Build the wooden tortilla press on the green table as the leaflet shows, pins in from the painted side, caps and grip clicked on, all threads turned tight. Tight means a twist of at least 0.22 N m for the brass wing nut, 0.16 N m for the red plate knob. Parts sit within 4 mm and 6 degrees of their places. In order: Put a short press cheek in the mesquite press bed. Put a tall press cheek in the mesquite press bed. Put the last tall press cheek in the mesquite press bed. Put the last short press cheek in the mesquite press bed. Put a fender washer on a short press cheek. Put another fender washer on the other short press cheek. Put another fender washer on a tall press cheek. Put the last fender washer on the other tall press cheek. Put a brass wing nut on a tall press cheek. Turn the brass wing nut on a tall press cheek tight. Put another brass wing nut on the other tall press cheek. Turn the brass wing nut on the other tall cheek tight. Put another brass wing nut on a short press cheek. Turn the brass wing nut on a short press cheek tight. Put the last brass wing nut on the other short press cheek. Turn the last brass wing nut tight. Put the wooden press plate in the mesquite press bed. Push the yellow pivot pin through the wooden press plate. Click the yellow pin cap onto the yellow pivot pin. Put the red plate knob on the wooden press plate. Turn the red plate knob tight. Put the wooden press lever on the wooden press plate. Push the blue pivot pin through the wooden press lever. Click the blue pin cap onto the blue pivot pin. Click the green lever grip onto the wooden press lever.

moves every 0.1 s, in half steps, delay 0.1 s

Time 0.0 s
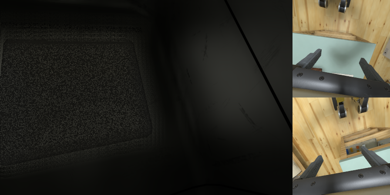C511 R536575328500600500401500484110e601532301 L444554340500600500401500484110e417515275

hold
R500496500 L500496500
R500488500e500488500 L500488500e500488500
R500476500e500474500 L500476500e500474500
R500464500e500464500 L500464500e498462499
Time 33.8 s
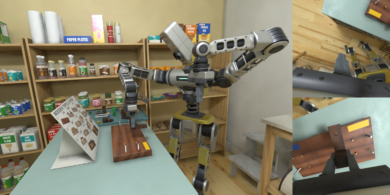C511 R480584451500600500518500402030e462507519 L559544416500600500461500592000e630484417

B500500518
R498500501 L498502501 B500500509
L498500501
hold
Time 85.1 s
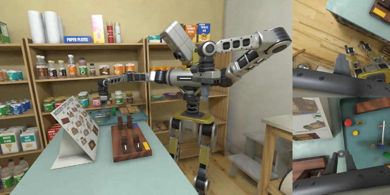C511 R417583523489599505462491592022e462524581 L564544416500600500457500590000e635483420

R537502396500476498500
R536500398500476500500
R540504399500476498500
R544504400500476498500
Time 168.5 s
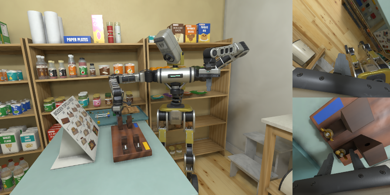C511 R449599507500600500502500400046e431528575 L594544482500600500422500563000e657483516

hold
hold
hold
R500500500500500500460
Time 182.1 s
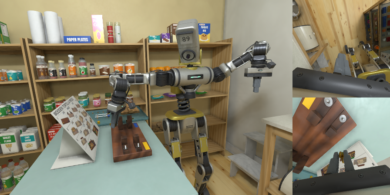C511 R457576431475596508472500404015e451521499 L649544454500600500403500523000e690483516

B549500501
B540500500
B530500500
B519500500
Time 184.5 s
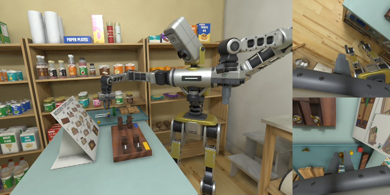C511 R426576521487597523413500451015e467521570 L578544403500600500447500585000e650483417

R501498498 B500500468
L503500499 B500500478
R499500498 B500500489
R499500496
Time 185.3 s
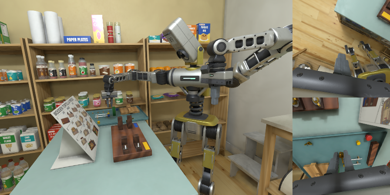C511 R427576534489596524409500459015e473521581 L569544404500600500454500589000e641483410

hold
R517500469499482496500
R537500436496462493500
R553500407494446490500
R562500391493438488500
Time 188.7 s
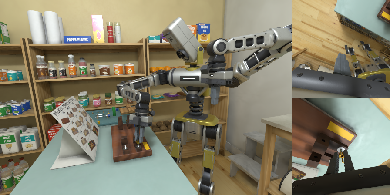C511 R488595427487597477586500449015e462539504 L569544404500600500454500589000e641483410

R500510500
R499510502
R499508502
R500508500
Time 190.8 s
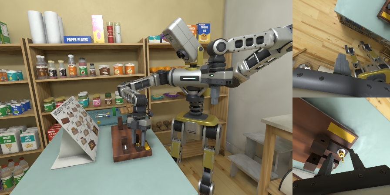C511 R487598427495599491586500449046e463539500 L569544404500600500454500589000e641483410

R516498496
R525500499
R528500512500500500500
R527500514
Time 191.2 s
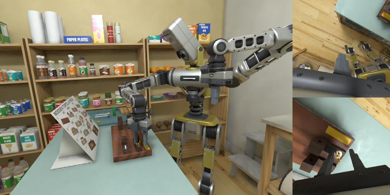C511 R491597426500600499586500449046e466539495 L569544404500600500454500589000e641483410

R530500504
R532502490
R527500477
R517500467
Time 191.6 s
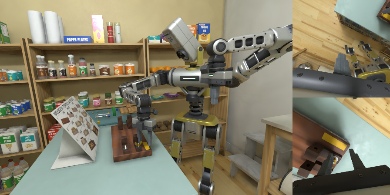C511 R496598427500600500586500449046e467540493 L569544404500600500455500589000e641483410

R502500463
R489500466
R480500469
R473500478
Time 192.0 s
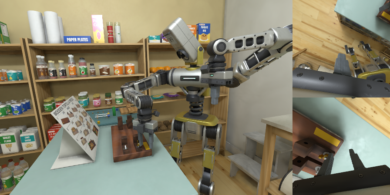C511 R496598420500600500586500449046e471539488 L569544404500600500454500589000e641483410

R467500493500498500500
R465500507
R469500522
R481500532
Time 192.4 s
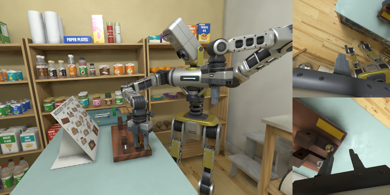C511 R490598419501600500586499449045e471539488 L569544404500600500454500589000e641483410

R496502536
R509502534
R520502533
R526502526
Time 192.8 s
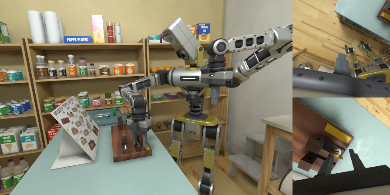C511 R490598425500600499586499449046e467539494 L569544404500600500454500589000e641483410

R532502511
R535500495
R533500480
R523500471
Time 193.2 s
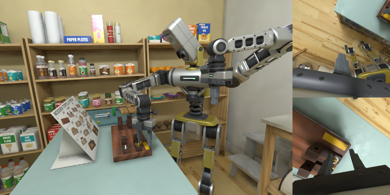C511 R496598427500600500586500449047e467540494 L569544404500600500454500589000e641483410

R506500464
R491500464
R482498468
R474498476
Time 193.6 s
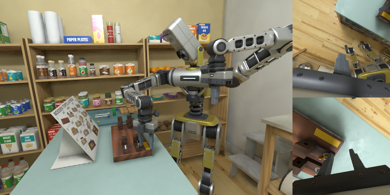C511 R497598420500600500586500449046e471540488 L569544404500600500454500589000e641483410

R468500487
R466502503
R466502517
R475502528
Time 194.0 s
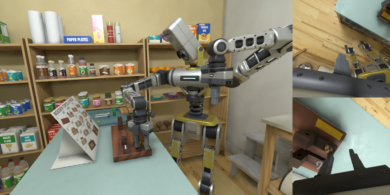C511 R491598419501600500586499449045e471539487 L569544404500600500454500589000e641483410

R490502535
R507502535
R517502534
R525502528
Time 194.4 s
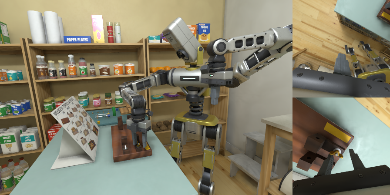C511 R489598425500600499586500449046e467539493 L569544404500600500454500589000e641483410

R533500515
R535500501
R535500487
R526500474
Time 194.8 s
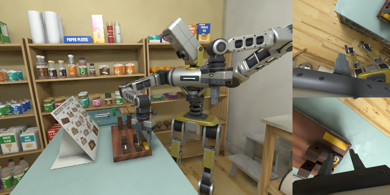C511 R495598427500600500586500449047e467540494 L569544404500600500454500589000e641483410

R512500466
R496500463
R486500467
R479498471
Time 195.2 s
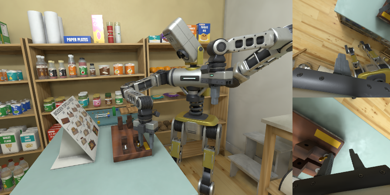C511 R497599421500600500586500449046e470540489 L569544404500600500454500589000e641483410

R470500481
R464500496
R463500513
R473500523
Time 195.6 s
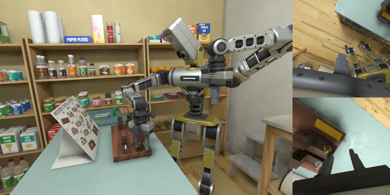C511 R491598418501600500586499449045e471539487 L569544404500600500454500589000e641483410

R486502534
R502502536
R513502535
R522502531
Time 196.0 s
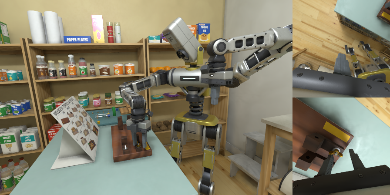C511 R489598424500600499586499449046e467539493 L569544404500600500454500589000e641483410

R530502521
R533502507
R536500491
R529500479
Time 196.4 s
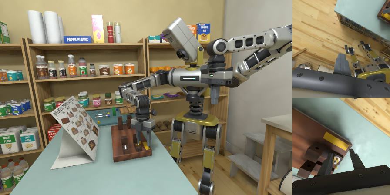C511 R495599428500600500586500449047e466540494 L569544404500600500454500589000e641483410

R517500467
R502500463
R489498466
R480498469
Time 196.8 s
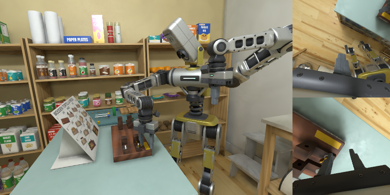C511 R497599422500600500586500449046e470540489 L569544404500600500454500589000e641483410

R472498475
R468500489
R465502507
R469502520
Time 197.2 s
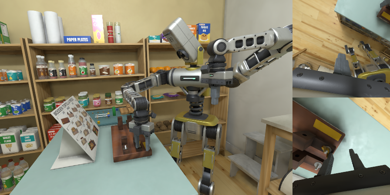C511 R492599418501600500586500449045e472539487 L569544404500600500454500589000e641483410

R481502532
R493502531
hold
R498502514
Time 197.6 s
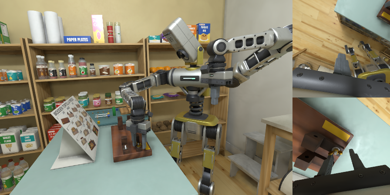C511 R489599423500600499586499449046e468539492 L569544404500600500454500589000e641483410

R492500521
R490500522500486500500
R494500513500458500500
R498500501502434501500
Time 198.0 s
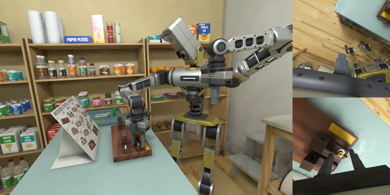C511 R487599427500600499590500456046e466539495 L569544404500600500454500589000e641483410

R501500498500424500500
R502500501500438500500
R499500502500468500500
R500500500
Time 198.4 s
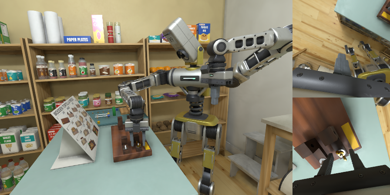C511 R487599427500600500600500502046e465538495 L569544404500600500454500589000e641483410

hold
hold
R500500500500500500460
R501500498500500500460
R501500498500500500463
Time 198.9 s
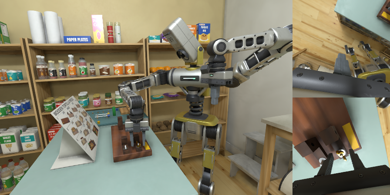C511 R487599427500600500600500503038e465538495 L569544404500600500454500589000e641483410

hold
hold
hold
R500500500500516500500
R500500500500552500500
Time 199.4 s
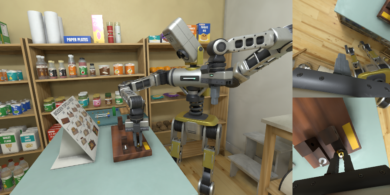C511 R487599426500600500600500502014e466538495 L569544404500600500454500589000e641483410

R500500500500578500500
R500500500500588500500
R500500500500588500500
R501500498500588500500
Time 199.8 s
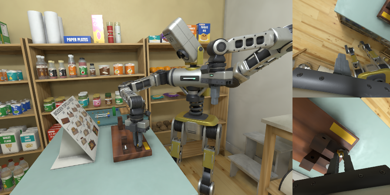C511 R487599426500600500586500449014e466539495 L569544404500600500454500589000e641483410

R501500498500578500500
R500500500500556500500
R500500500500538500500
R500500500500532500500
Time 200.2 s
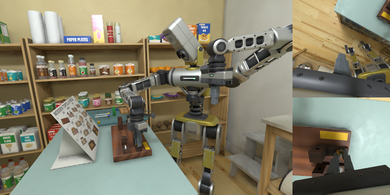C511 R487599426500600500551500414014e466540495 L569544404500600500454500589000e641483410

R501500498500530500500
R501500498500530500500
R501500498500528500500
R501500498500520500500
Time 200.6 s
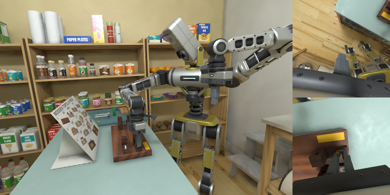C511 R487599426500600500532500405014e466541495 L569544404500600500454500589000e641483410

R501500498498514499500
R501500498498512499500
R501500498498512499500
R501500498500512500500
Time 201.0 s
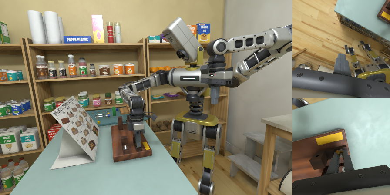C511 R487599426500600500523500403014e466541495 L569544404500600500454500589000e641483410

R501500498500512500500
R501500498498512499500
R501500498498512499500
R500500500500500500500
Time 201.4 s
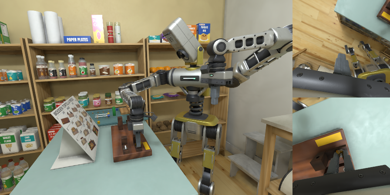C511 R487599426500600500516500401014e466541495 L569544404500600500454500589000e641483410

hold
hold
hold
hold
R500500500500500500518
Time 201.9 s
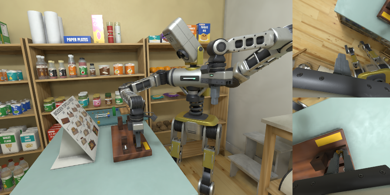C511 R487599426500600500517500401014e466541495 L569544404500600500454500589000e641483410

hold
hold
hold
hold
R500480500
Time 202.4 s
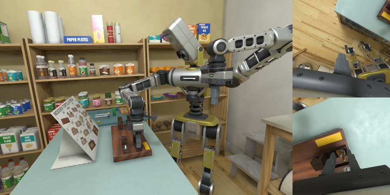C511 R487599426500600500517500401032e466541495 L569544404500600500454500589000e641483410

R498448501
R488422513500506500500
R472414532500516500522
R455432550500526500500
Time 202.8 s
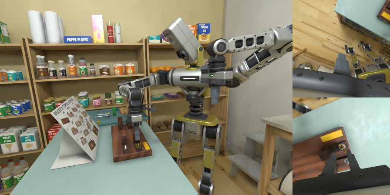C511 R485587428500600500514500401032e465537496 L569544404500600500454500589000e641483410

R441460562500532500500
R433484570500536500500
R431494574501538498500
R433500575502538499500
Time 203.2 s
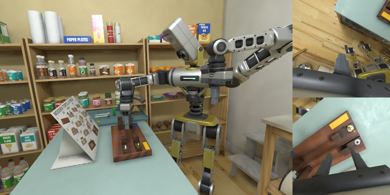C511 R473579442500600499489499401054e458532510 L569544404500600500454500589000e641483410

R437500576502538501500
R444502582500536500500
R450502588500536500500
R459500594500538500500
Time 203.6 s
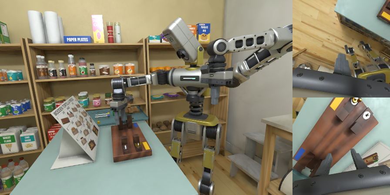C511 R460579459500600500463500407054e455532528 L569544404500600500454500589000e641483410

R468500601500538500500
R479500606502536501500
R487500606502534499500
R497500607501532498500
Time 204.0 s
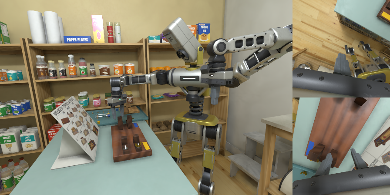C511 R454579481499600500439500421054e457529550 L569544404500600500454500589000e641483410

R503500609500530500500
R510500611500530500500
R515500610500528500500
R520500607501528498500e575470594
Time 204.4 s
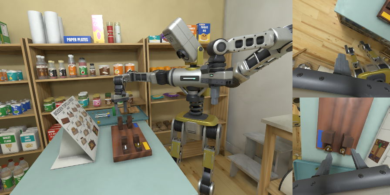C511 R455579504500600499422499437054e467523573 L569544404500600500454500589000e641483410

R520500607502528499500e583468583
R520500607500526500500e593472576
R519500609502526501500
R520504607500526500500
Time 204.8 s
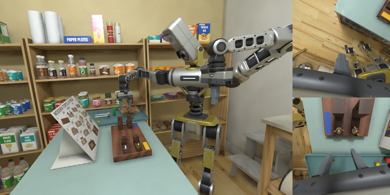C511 R459579527499600499411499453054e485516591 L569544404500600500454500589000e641483410

R520512605501526498500
R516526592501524498500
R513544572502518501500e559494519
R507558548502512501500e530504511
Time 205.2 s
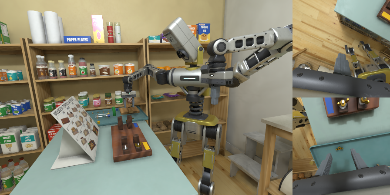C511 R463583548500600499404500470054e506510602 L569544404500600500454500589000e641483410

R505564528e502508501
R501562513500504500500e485508496
R501554504500502500500e479510494
R500536500
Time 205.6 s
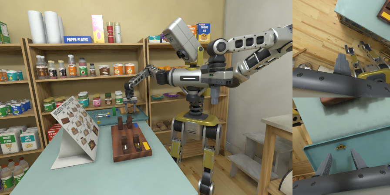C511 R464597553500600500403500475054e509512603 L569544404500600500454500589000e641483410

R500516500
hold
hold
R500502500
R500514500
